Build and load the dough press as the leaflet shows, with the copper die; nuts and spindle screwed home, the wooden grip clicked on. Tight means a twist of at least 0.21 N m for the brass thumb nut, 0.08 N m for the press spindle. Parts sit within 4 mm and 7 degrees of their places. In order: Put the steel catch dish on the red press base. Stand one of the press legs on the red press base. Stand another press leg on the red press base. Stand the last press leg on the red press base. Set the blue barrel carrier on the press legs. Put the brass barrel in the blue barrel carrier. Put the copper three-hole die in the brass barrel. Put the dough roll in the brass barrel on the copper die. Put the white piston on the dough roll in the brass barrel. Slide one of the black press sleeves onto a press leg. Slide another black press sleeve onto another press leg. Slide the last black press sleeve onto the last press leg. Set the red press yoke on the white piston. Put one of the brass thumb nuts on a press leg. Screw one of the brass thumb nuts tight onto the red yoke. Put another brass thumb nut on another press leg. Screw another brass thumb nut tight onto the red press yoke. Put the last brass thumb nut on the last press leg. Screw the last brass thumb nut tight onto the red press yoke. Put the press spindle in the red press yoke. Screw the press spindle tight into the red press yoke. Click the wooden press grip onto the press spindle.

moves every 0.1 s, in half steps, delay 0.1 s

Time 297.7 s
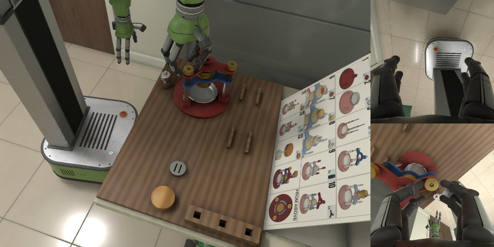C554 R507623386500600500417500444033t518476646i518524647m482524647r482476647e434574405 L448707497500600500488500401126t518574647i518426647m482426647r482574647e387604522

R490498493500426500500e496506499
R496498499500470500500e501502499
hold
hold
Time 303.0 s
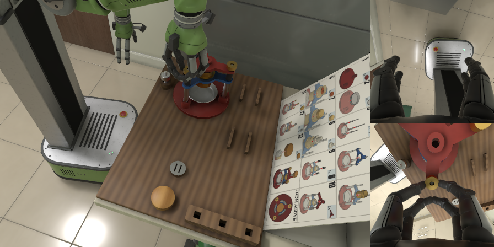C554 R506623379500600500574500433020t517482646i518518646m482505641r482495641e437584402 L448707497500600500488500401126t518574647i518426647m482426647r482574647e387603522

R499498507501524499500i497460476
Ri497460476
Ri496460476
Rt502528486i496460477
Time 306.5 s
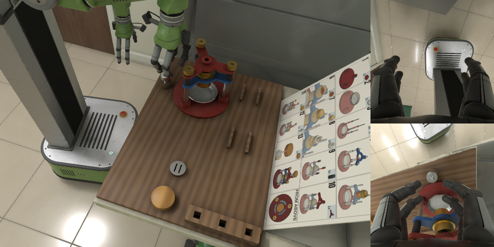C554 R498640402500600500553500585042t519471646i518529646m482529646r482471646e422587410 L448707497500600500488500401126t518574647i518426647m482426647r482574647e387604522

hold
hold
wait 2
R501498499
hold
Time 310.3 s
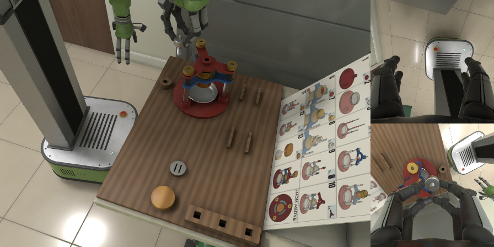C554 R507609398500600500414500552023t519481646i518520646m482506642r482495642e434571408 L448707497500600500488500401126t518574647i518426647m482426647r482574647e387604522

R517486494500400500500t500512496i500482494m500497499r500503499e517484497
R517490494499400499500t500511496i500483494m500498499r500502499e517492497
R515492492500400497500i500484494e514492497
R517494494501400499500m500499499r500501499e514492497
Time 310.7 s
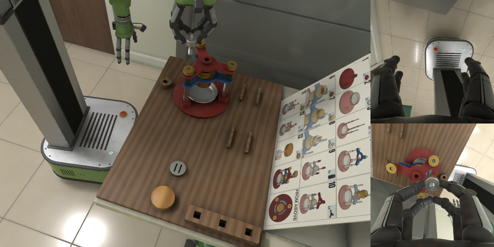C554 R511607397500600500401500483023t519480646i518520646m482507642r482494642e438569407 L448707497500600500488500401126t518574647i518426647m482426647r482574647e387604522

R517496494500400500500t499510496i500485494e515488495 Le501500499
R517500494500398500500i500485495e514490497
R514502494499400499500t500511496i500484494m500498499r500502499e513496498
R514506494500402497500t500512496i500483494m500496499r500504499
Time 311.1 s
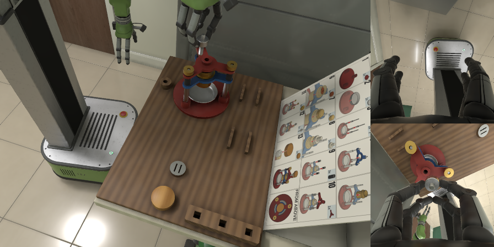C554 R515607395499600500438500422024t518480646i518520646m482507642r482493642e441566406 L448706497500600500488500401126t518574647i518426647m482426647r482574647e387603522

R514508494501408499500t500513495i500481493m500495498r500505498
R510506495500428500500
R507506496499450499500i500482493m500496498r500504498
R503504500499474499500
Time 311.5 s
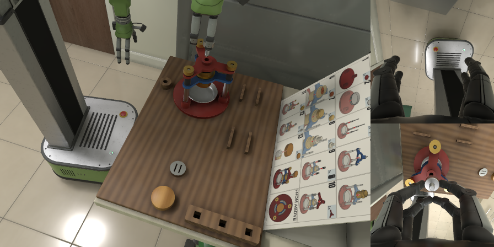C554 R517609394499600500491500400023t518480646i518520646m482507642r482494642e444564406 L448707497500600500488500401126t518574647i518426647m482426647r482574647e387603522

hold
R497496500501500499500
hold
R497498500
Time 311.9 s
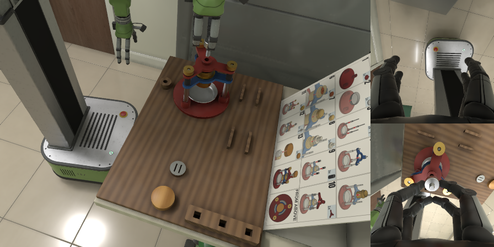C554 R518609394500600500498500400023t518480646i518520646m482507642r482494642e444564406 L448707497500600500488500401126t518574647i518426647m482426647r482574647e387603522

Rt500512496i500483494m500497499r500503499
hold
R497502500500494500500
R499508499500484500500
R499514499500482500500
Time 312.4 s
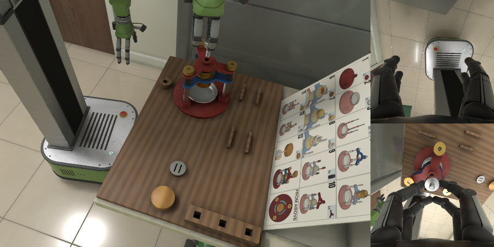C554 R518610394500600500501500400023t518480647i518520646m482507642r482494642e444564406 L448707497500600500488500401126t518574647i518426647m482426647r482574647e387603522

R499516499
R497512500t500511496i500484494m500498499r500502499
R497506500
Rm500499499
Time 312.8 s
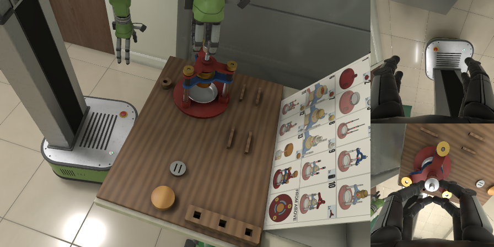C554 R518613394500600500508500400024t518480647i518520646m482507642r482494642e443566406 L448707497500600500488500401126t518574647i518426647m482426647r482574647e387603522

Rm500498499
hold
R499500501500516500500
R499500507500546500500
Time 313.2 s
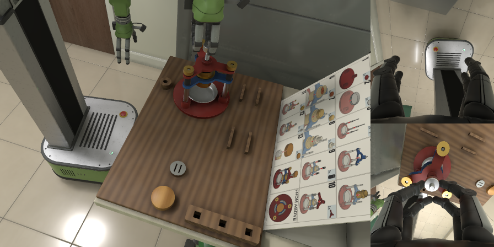C554 R518613394500600500504500400024t518480647i518519646m482507642r482494642e443566406 L448707497500600500488500401126t518574647i518426647m482426647r482574647e387603522

R502500513500580500500
R505500515500606500500t501513496i499483494m500497499r500503499
R508500515500620500500i499483494
R512500514500624500500i499483494
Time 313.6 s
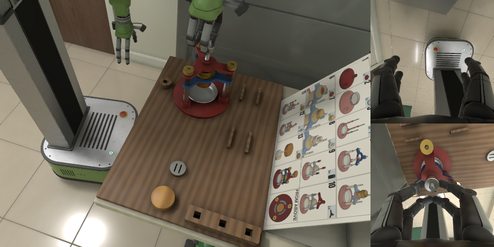C554 R518613396500600500448500414023t518480647i518519646m482507642r482494642e444569406 L447706497500600500488500401126t518574647i518426647m482426647r482574647e387603522

R515500511500624500500t500512496i499484494
R517500508500624500500t500511496i499485495m500498499r500502499e521512501
R519500504500624500500t500510496m500499500r500501499e521500501
R518500498500624500500t500509497i499486495r500500499e518496501
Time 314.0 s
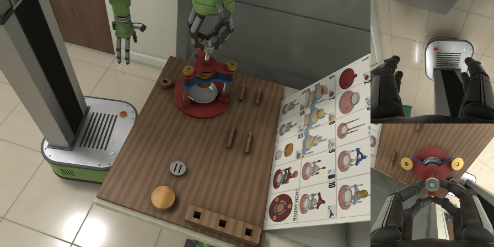C554 R522613399500600500401500486024t519481647i518520646m482507642r482494642e448573407 L448707497500600500488500401126t518574647i518426647m482426647r482574647e387604522

R517500494500624500500i499486495m500500501e518498498
R515500490500624500500i499486495m500499500e518502495 Le503496500
R512500487500626500500i499485495m500499499r500501500e517504494
R509500484500626500500i499485495e511502494
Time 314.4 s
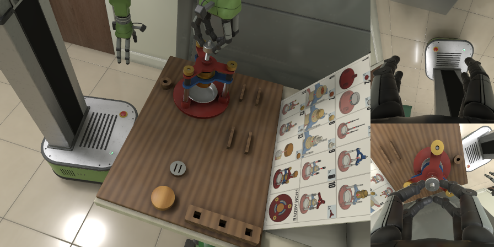C554 R525613397500600500427500568024t518481647i518520646m482508643r482493642e452572406 L448706497500600500488500401126t518574647i518426647m482426647r482574647e387604522

R505500483499624499500e505500494
R501500482499624499500e503500494
R498500482500624500500t500510496i499484494m500498499r500502499e501502493
R494500480501624499500e498504493
